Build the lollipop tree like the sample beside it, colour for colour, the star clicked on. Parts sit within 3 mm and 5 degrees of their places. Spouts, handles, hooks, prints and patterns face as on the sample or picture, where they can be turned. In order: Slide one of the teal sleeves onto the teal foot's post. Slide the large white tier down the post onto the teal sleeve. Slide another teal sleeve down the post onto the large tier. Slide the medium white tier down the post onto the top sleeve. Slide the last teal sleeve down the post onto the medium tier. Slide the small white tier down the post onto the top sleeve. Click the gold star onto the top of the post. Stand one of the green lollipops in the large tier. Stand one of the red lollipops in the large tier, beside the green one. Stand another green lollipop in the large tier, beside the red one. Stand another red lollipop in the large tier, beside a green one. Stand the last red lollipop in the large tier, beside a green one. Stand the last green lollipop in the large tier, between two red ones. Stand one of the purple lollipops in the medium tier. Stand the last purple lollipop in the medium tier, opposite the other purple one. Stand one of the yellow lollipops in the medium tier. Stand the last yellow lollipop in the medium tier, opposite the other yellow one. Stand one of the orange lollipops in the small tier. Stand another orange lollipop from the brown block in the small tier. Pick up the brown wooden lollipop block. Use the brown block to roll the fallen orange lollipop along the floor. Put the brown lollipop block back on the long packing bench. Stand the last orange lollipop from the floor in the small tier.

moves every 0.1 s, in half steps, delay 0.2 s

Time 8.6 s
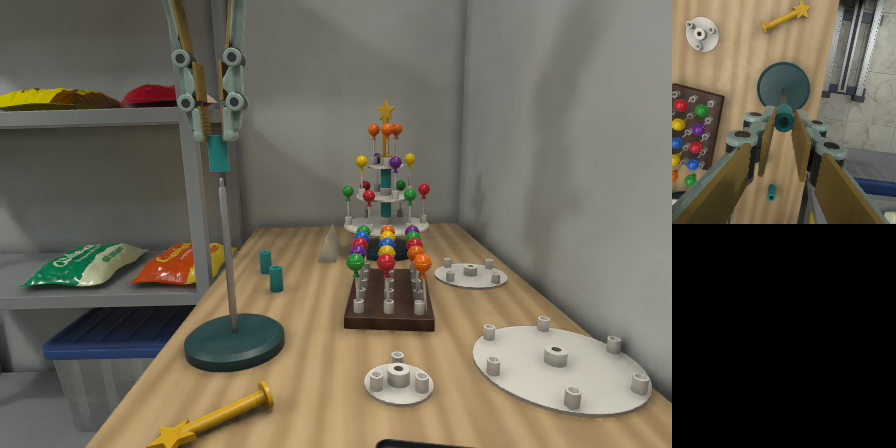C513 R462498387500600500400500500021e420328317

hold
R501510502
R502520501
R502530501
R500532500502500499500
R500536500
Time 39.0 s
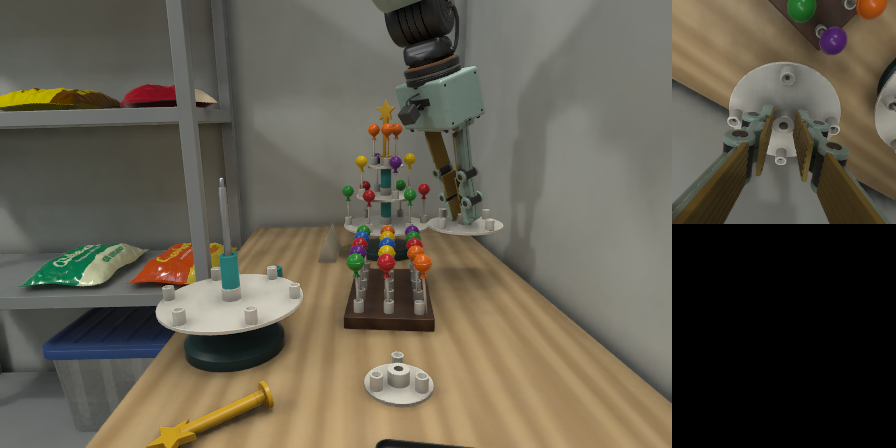C513 R553534442528595515455499589025e462402347

R418446449495508504500
R414456449495510504500
R411466445495508504500
R411468445495508506500
R410468444495508506500
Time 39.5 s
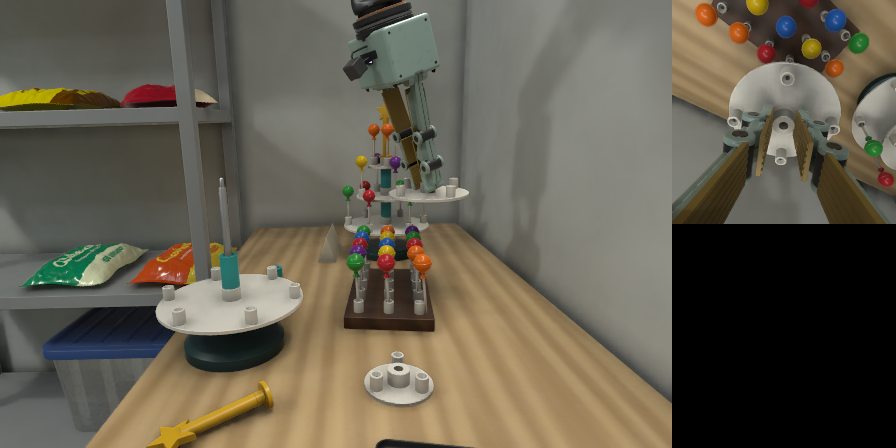C513 R531520430530595513462499592025e449372341

R411468445495508506500
R411468445495508504500
R410468444495508504500
R409468446495508504500
R411468445495508504500
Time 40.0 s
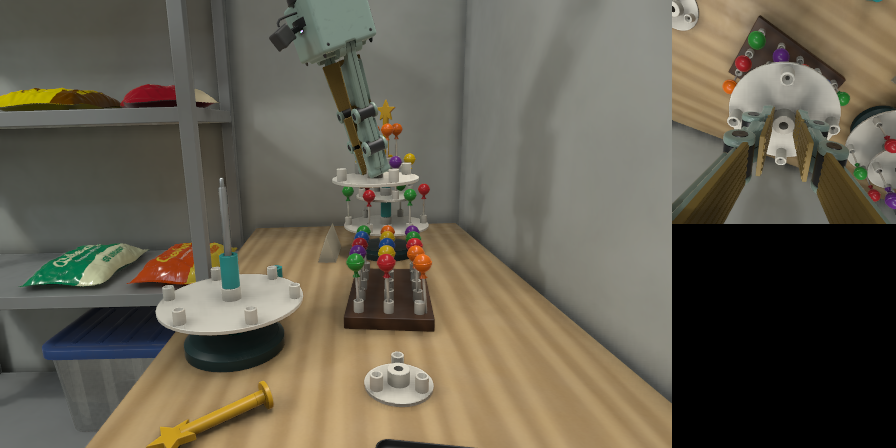C513 R507511415530595512468499595025e435350333

R411470445495508504500
R410470444497508503500
R411470445497508503500
R409472446495510504500
R408480444495510504500
